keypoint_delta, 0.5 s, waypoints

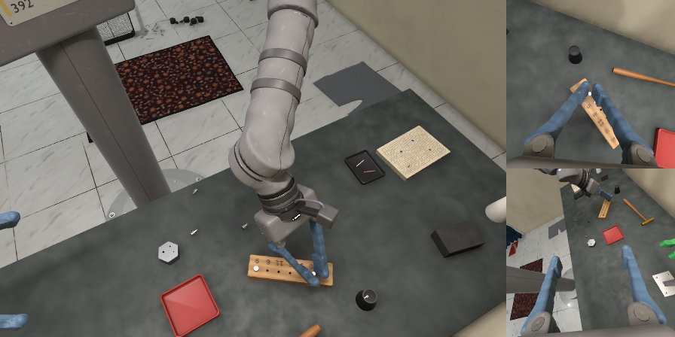R -339 448 155, 69 62 37, 31 21 -93, 124. L 86 626 201, 36 81 -46, -79 1 -62, 6. Camera 667, -3 82 57, 100 4 0

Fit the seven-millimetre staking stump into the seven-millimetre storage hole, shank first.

R500500500 L501489499496499498503499503
